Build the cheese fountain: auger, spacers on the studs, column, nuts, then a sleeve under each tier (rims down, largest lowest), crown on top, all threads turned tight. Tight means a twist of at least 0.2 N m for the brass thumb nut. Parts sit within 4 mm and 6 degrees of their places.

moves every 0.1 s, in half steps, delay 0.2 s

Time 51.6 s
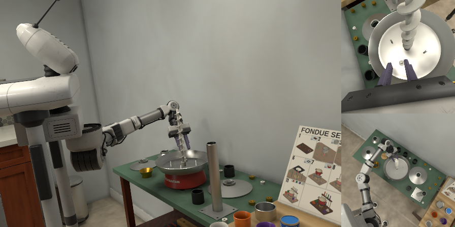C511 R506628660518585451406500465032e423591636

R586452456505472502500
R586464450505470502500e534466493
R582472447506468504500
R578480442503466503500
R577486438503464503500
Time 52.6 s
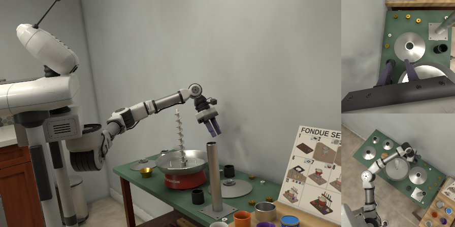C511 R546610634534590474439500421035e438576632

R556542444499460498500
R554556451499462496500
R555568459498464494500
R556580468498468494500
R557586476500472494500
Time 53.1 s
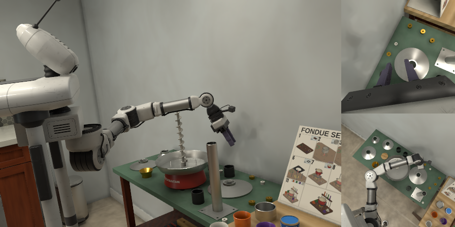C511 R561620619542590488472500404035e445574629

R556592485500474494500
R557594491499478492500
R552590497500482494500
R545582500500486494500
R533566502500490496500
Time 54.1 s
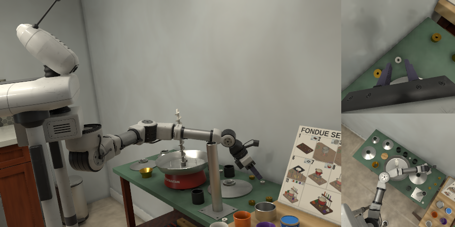C511 R584658613553585502506499400035e464591621

hold
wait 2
R506506500
R513512499
R517522500
R517524500500500500465
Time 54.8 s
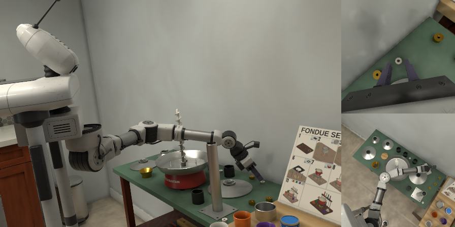C511 R585659613553585503506500400035e465592621

R513520499
R509514501
R503508501
hold
hold
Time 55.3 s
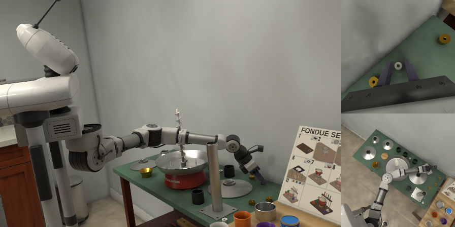C511 R589664613553585503506500400035e469596618

hold
hold
hold
R500492500
R498482501
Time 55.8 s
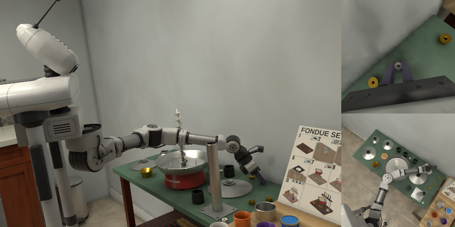C511 R589665613553585503506500400019e469596618

R483468500500498500500
R464456497501496497500
R441448497500496496500
R421446496500496496500
R407446497500496496500
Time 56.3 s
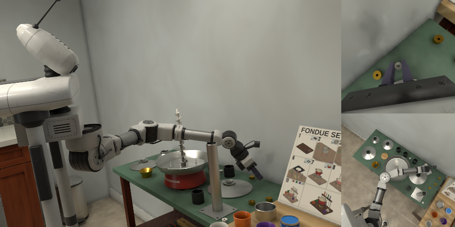C511 R584657613554584505508500400019e465591621

R400444496500496496500
R396444497499498496500
R394446498499498498500
R392448503499498498500
R390450504
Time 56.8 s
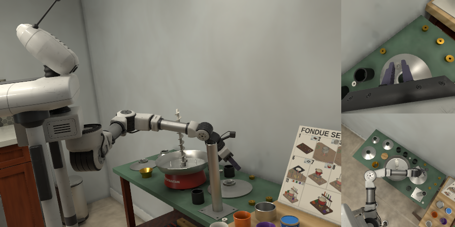C511 R558643612558581506511500401019e441579632

R391452506
R390454510501502502500
R388462515499504503500
R386472520499504503500
R387488530500504504500
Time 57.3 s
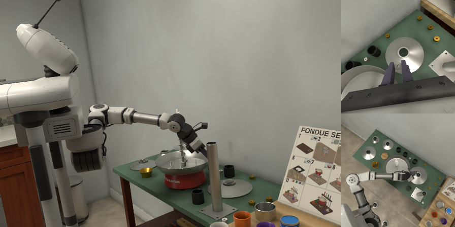C511 R529630614558581507511500401019e412569634

R392500537500504506500
R404514541498504507500
R420524542498504505500
R442528537500504504500
R460524528
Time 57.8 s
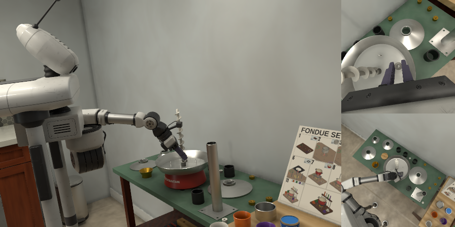C511 R502629622555583504508500400019e382568627

R477516518
R487508511501500502500
hold
R499502503
hold
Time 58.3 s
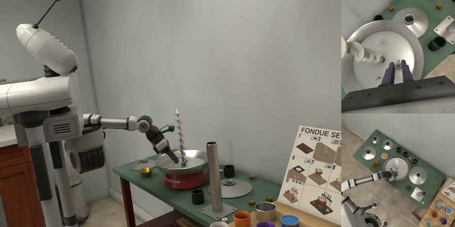C511 R494634628553584504506500400019e372573624

hold
hold
R511502500
R522506500
R524512501
R520516501
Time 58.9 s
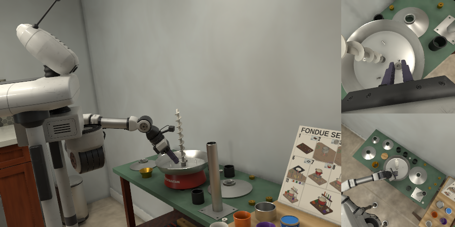C511 R494634628553584504506500400019e373572624

R511516500
R504518500
R500524500
R500532500
R500530500
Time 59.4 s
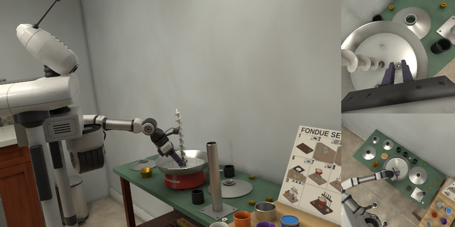C511 R499638628553585504506500400019e377574627

R500520500
R500510500
hold
hold
R500504500498500501513
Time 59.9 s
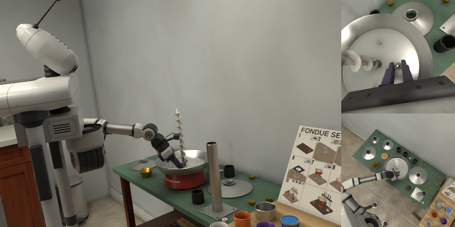C511 R499644628554584504506500400019e378577627

hold
hold
hold
hold
hold
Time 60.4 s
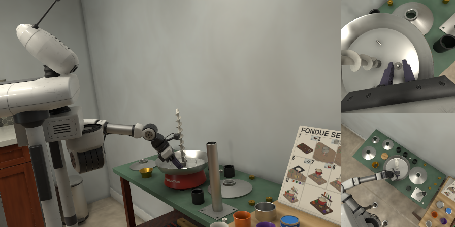C511 R498644628553585503506500400031e378577627

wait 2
R497492499
R493482498
R489466498
R487454499500496500503
R499446496501486502500
R515448494501472502500
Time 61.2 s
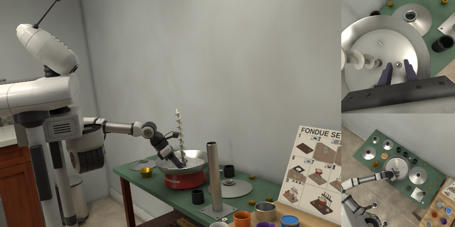C511 R497640628553584503506500400032e376576626

R532456494500460500500
R543468494498452501500
R552478495498448501500e583464520
R557484497500446500500e594496528
R560488500500446500500e602502525
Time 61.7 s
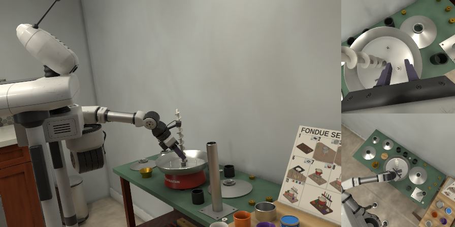C511 R502628627550585517533500406035e384563626

R560492505499446498500
R562494510501446497500e611494509
R563496514503446497500e611520511
R563498519504448499500e613524504
R562502521504448499500
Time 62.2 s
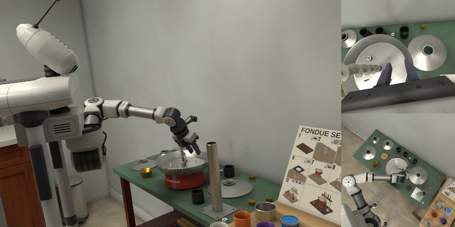C511 R518625628536585539574500433035e411561631

R562502528506448498500
R562506532506450498500
R557512538504452499500
R554518541504452499500
R550526545503450501500
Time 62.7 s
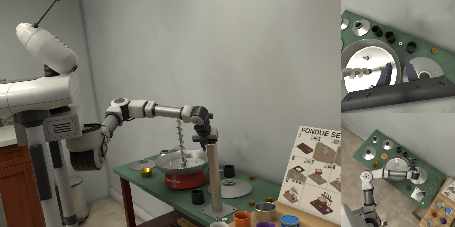C511 R534626634515582555597500474035e440565629

R544534547502450499500e587524460
R535544551499452498500e577532462
R525550555497454499500e570550465
R517564556496458500500
R512574553495460498500
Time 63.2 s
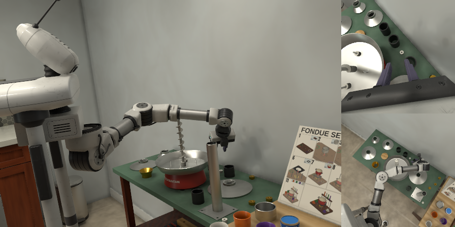C511 R547633646489581557598500519035e464572620

R503578546494466496500
R499576537494474496500
R497566525495482498500
R497552514497490499500
R497534508499496498500
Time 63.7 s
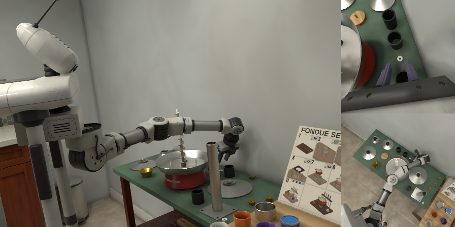C511 R550651658472584547586500551035e478588610

R497520503
R500510500
hold
hold
hold
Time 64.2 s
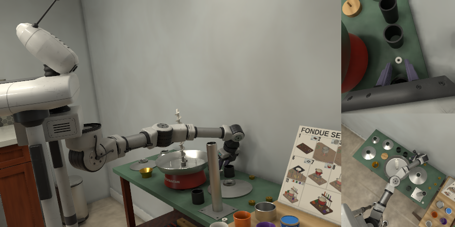C511 R549659660471585544584500555035e481594608

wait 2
R497504508
R492508514
R490516519
R489522517500500500465
R494520511
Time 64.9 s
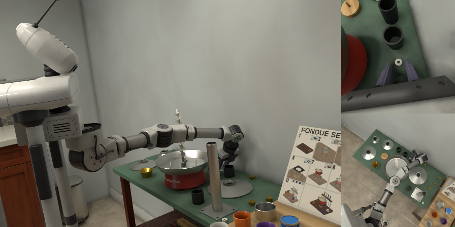C511 R548660662471585544584500555035e480594608

R497512508
R499506503
hold
hold
hold
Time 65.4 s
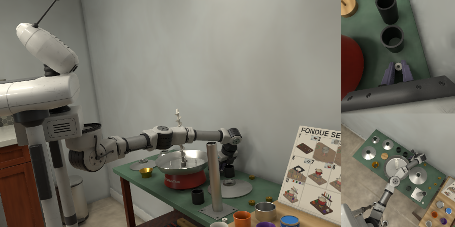C511 R547664664471585544584500555019e480597608

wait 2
R500492500
R500478500
R501452497
R501430491501498502500
R498410479
R493398464503496503500
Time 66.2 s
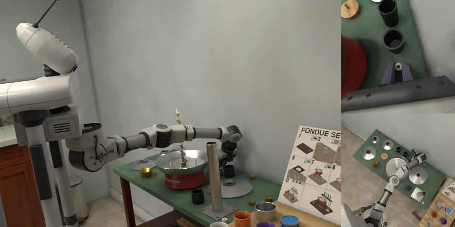C511 R547659664471585544584500555019e479594609

R481398445503492503500
R469408431503490503500
R444428427503490503500e444430532
R421450430501490502500e431418533
R409482441498490501500e425430533
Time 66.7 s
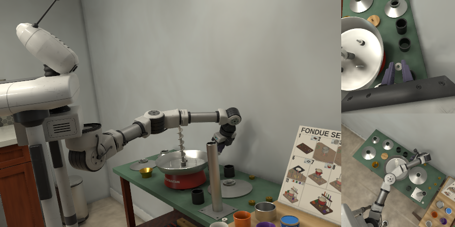C511 R543634653468583545581500559019e472578614

R411508453496490500500e427458532
R429526467493492498500
R453530479
R473524487495498498500
R484514493
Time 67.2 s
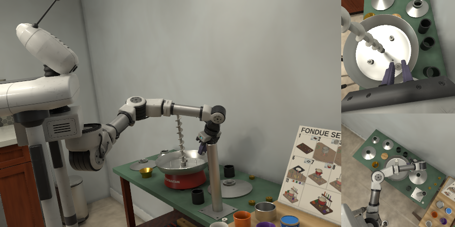C511 R522630639465584542576499565019e454564623

R493506498
hold
R500502500
hold
hold
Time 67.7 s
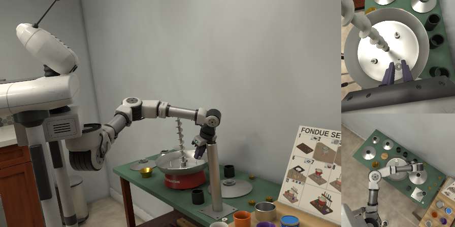C511 R518634637465585540576500565019e450565625

hold
R491502510
R484504519
R481508522
R484512519
R492516512
